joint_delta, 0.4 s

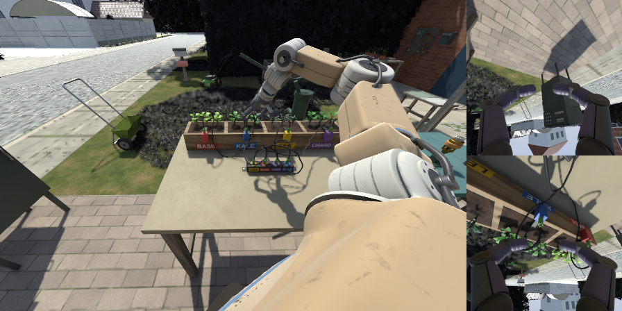R joints 124 70 -113 76 -73 -1 19, 478 -593 1029, 48 -11 -87, 24 97 1, 47, tips 0 -33 131, 0 31 130. L joints 47 122 -60 123 -36 4 9, 307 565 991, 57 3 -82, 7 99 8, 25, tips 0 21 130, 0 -20 130. Torso joints 484. Base. Head -46 40. Camera 79 -61 1363, 53 -55 -64, -72 -70 0

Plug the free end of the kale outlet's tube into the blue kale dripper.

R675583421729402475632498t500501499i500500500 L499499501500499499500499t500500500i500499501 B500500500
